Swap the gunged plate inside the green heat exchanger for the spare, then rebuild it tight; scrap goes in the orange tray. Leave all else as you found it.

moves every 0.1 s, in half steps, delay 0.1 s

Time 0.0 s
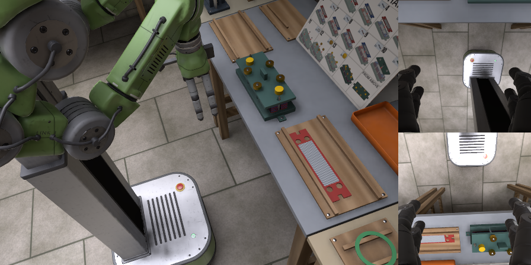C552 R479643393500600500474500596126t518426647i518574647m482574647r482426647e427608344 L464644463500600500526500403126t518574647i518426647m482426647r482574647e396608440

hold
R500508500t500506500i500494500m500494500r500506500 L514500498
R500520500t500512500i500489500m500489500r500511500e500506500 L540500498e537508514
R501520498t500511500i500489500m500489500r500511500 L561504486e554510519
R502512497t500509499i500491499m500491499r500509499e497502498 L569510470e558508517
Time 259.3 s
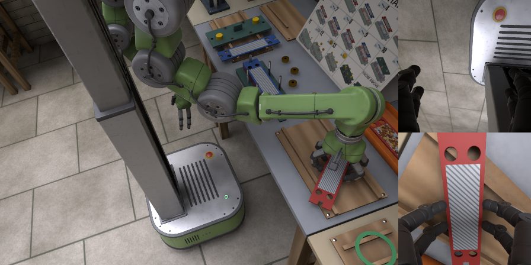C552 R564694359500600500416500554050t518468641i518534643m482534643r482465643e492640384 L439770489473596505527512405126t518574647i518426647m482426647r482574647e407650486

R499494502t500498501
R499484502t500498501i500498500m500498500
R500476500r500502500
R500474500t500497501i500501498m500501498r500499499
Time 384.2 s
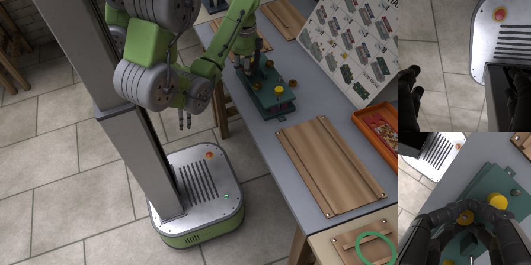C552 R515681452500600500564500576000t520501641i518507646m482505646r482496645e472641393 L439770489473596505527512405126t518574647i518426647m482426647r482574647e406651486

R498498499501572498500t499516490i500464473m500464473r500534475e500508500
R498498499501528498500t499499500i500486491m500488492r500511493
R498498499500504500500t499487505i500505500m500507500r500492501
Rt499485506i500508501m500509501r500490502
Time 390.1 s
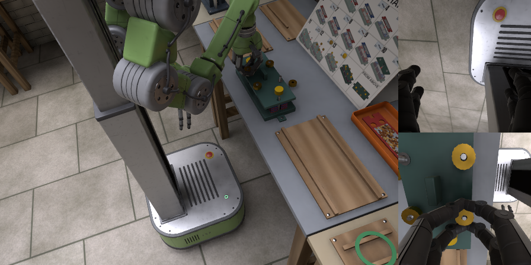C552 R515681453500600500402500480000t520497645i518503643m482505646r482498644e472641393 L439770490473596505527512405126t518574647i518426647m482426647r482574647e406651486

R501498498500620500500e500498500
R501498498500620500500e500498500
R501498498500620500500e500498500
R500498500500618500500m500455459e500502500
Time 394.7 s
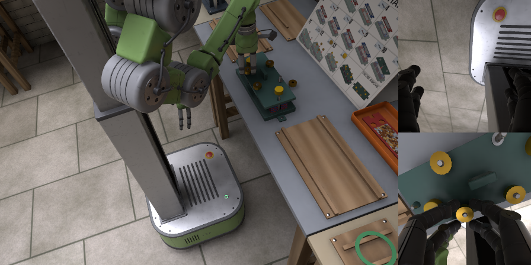C552 R515679453500600500513500401012t518486647i518514647m482514646r482486646e471632391 L439770489473596505527512405126t518574647i518426647m482426647r482574647e405652486

R501504498500380500500
R500506500500380500500t500504500i500497500m500498501r500502501e500502500 Le500498500
R500508500500380500500t500506500i500494500m500496501r500504501
R504508501500390500500t500506500i500501500m500495500r500505500e500498500
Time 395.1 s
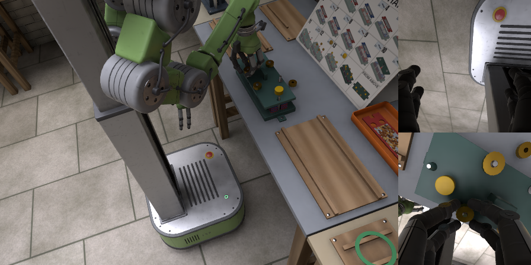C552 R515680452500600500578500437008t518488647i518512647m482514647r482487647e471632391 L438770489473596505527512405126t518574647i518426647m482426647r482574647e405652486

R501506498500430500500t500506500m500494500r500506500e498498499
R500502500500480500500t500505500m500494500r500506500
R500500500500542500500m500494500r500506500
R500500500500592500500t500514492i500479491m500480489r500520489
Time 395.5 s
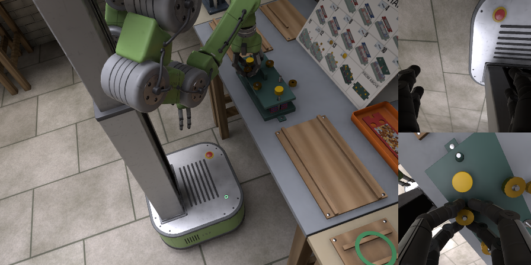C552 R515681453500600500595500470003t518494647i518513646m482508648r482492648e471631391 L439770489473596505527512405126t518574647i518426647m482426647r482574647e405652486

R501500498500616500500t500526483i500462478m500464475r500535475
R501500498500620500500t500535473i500454463m500453458r500546458
R500498500501620498500m500457461r500542462
R500498500501618498500
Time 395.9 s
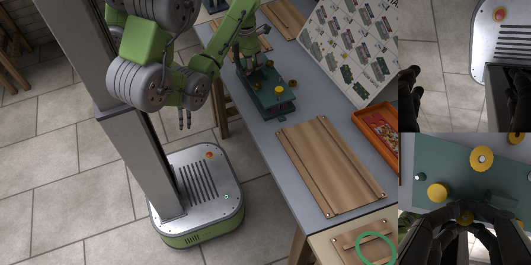C552 R515681452500600500544500410000t520498645i518504643m482504645r482498644e472636391 L439770490473596505527512405126t518574647i518426647m482426647r482574647e405652486

R501498498500618500500i500459466
R501498498500620500500
R500498500500620500500e502508504
R500498500500618500500e500500500
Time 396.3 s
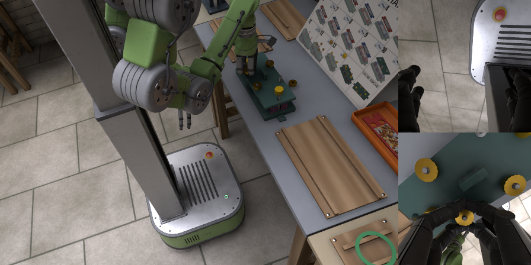C552 R515681453500600500460500408000t520498645i518505643m482504645r482498644e472640392 L439770490473596505527512405126t518574647i518426647m482426647r482574647e405652486

R501498498500618500500e500498500
R501498498500618500500e500500500
R501498498500620500500e500500500
R500498500500618500500m500455460e500498500
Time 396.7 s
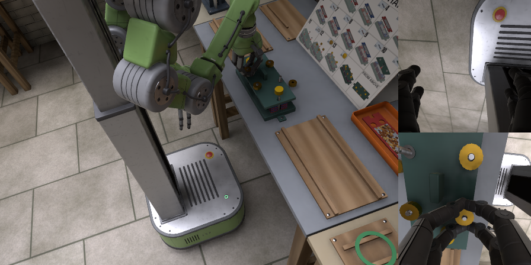C552 R515681453500600500405500470000t520498645i518503643m482504646r482499644e472641393 L439770489473596505527512405126t518574647i518426647m482426647r482574647e405652486

R501498498500620500500e500498500
R501498498500620500500e498498499
R500498500500620500500
R498498499500618500500m500455459e500502500
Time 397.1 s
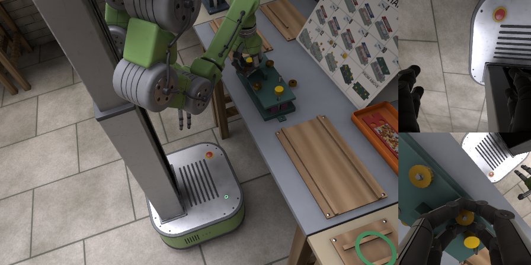C552 R515681453500600500415500553000t521497646i518504643m482505646r482499644e472641393 L439770489473596505527512405126t518574647i518426647m482426647r482574647e405652486

R498498499500618500500e498496499
R500498500500620500500e498496499
R498498499500620500500e500500500
R498498499501618498500t497535473e500502500
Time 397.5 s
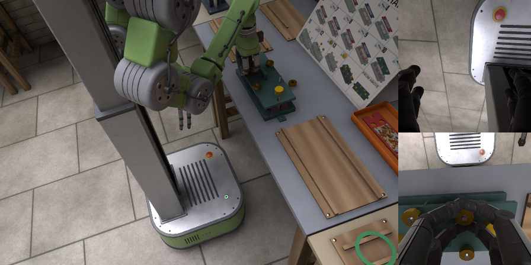C552 R515681452500600500495500600000t521496646i518504643m482504646r482499644e472641393 L439770489473596505527512405126t518574647i518426647m482426647r482574647e406651486

R498498499501618498500e498502499
R498498499502620501500e500500500
R500498500502620501500
R500498500500612500500t498534473i500460467m500455460r500541464
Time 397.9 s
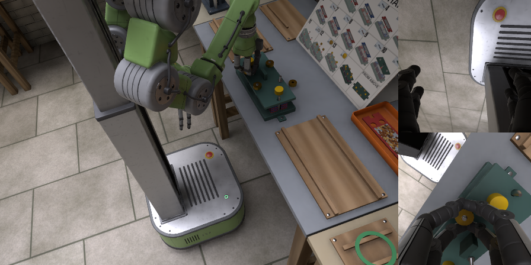C552 R515681452500600500573500569000t520496646i518504643m482505646r482499644e473642393 L439770489473596505527512405126t518574647i518426647m482426647r482574647e406651486

R500498500500570500500t498526482i500469478m500465473r500531476e502508501
R500498500500528500500t498506494i500491495m500488492r500508494
Rt498492500i500509503m500507500r500489502
Rt499490501i500512504m500509501r500487503
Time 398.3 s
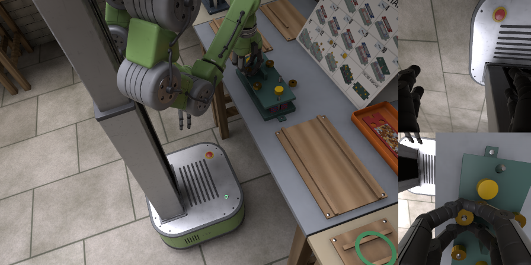C552 R516681452500600500591500542000t520495645i518503643m482505645r482499644e473643393 L439770489473596505527512405126t518574647i518426647m482426647r482574647e406651486

Rt499491501i500513504m500510502r500487503
Rt499494501i500510503m500507502r500490503
Rt499498500i500503501m500503500r500495501
Rm500501500r500499500
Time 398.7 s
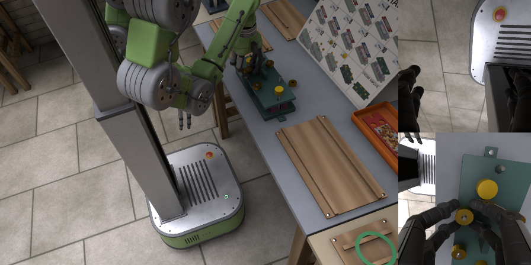C552 R515681453500600500590500543015t518485646i518516647m482514647r482485647e473643393 L439770489473596505527512405126t518574647i518426647m482426647r482574647e406651486

Rt500501500i500498500
hold
R498500499r500501500
hold
R498498499500492500500
R500492500500452500500e496482495 Le500502500
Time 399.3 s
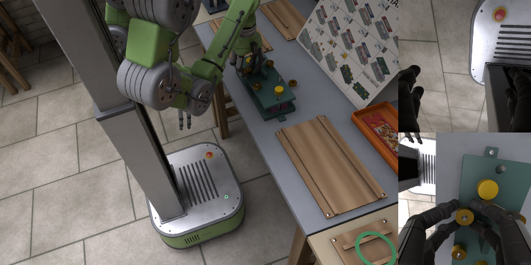C552 R515681452500600500590500543013t518486646i518514647m482515646r482485647e473643393 L439770489473596505527512405126t518574647i518426647m482426647r482574647e406651486

R500488500500408500500e495464494 Le500504500
R500490500500386500500e495464494 Le500504500
R498494499500382500500e495472494 Le500502500
R501498498500380500500
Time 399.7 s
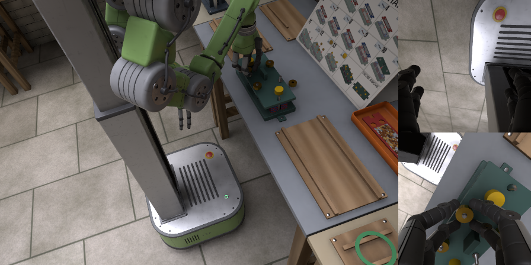C552 R515679453500600500546500589012t518486646i518514647m482515646r482485647e472636392 L439770489473596505527512405126t518574647i518426647m482426647r482574647e406651486

R501500498500380500500
R500500500500382500500
R500500500500382500500
R500500500500382500500e498494499
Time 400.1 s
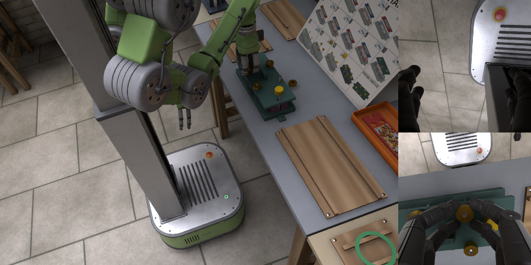C552 R515679453500600500463500593012t518486646i518514647m482515646r482485647e471632391 L439770489473596505527512405126t518574647i518426647m482426647r482574647e406651486

R501500498500382500500e500502500
R503500500500380500500
R503500500500382500500e500500500
R500500500500382500500e500504500
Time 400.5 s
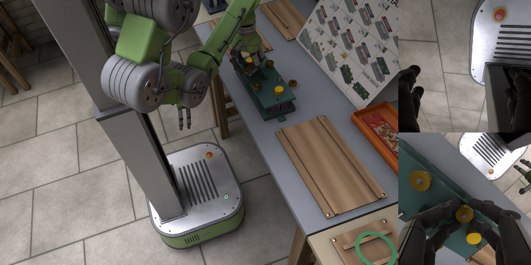C552 R515679452500600500409500542012t518486646i518514647m482515646r482486647e471632391 L439770489473596505527512405126t518574647i518426647m482426647r482574647e405652486

R500500500500380500500e500502500
R498498499498380499500e500498500
R498500499500382500500e500502500
R500500500500382500500e500500500
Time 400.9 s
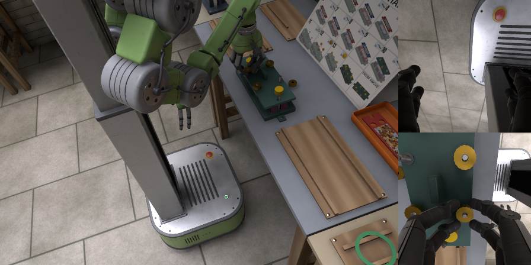C552 R515679452500600500414500449012t518486646i518514647m482515646r482486647e471632391 L439770489473596505527512405126t518574647i518426647m482426647r482574647e405652486

R501500498500382500500e500500500
R501500498500382500500e500502500
R500500500500380500500e500500500
R500498500500382500500e500498500
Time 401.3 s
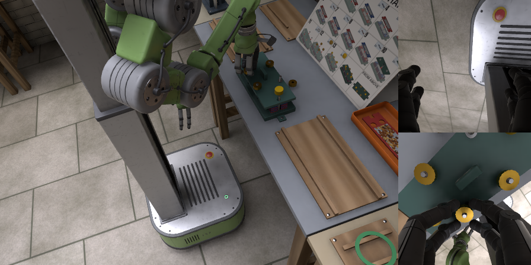C552 R515679452500600500471500404012t518486646i518514647m482515646r482486647e471632391 L439770489473596505527512405126t518574647i518426647m482426647r482574647e405652486

R498500499500380500500e500500500
R498504499500382500500e498504499
R500506500500382500500t500502500i500496499m500497500r500503500e498502499
R501508498500382500500t500505500i500494499m500495500r500505500
